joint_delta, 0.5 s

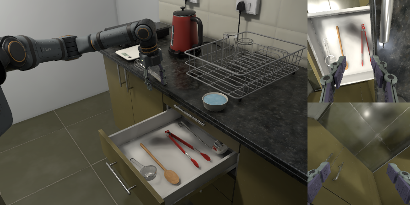R joints 51 0 56 0 -107 0, 641 -216 252, 0 0 -100, 0 100 0, 106. L joints 13 72 94 68 -98 -48, 461 526 333, 10 8 -99, 77 62 12, 52. Torso joints 617. Camera 666 -417 837, -19 83 -53, 98 19 -7

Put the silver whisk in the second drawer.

R501500498500501500501 L625518295512454333500
